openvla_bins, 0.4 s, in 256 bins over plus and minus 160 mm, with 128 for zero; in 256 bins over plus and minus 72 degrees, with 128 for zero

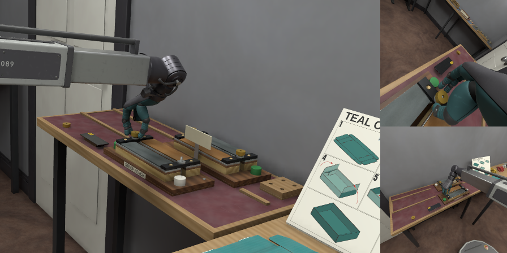R -163 17 1501, -7 96 28, -80 -22 56, 31, tips 15 24 122, 24 71 123, 7 70 123, -8 31 78, -18 32 70. Base. Camera 527, 9 -96 -28

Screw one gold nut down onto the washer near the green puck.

128 128 127 133 72 112 63 128 132 128 128 123 128 128 124 128 128 128 128 128 128 128 128 128 128
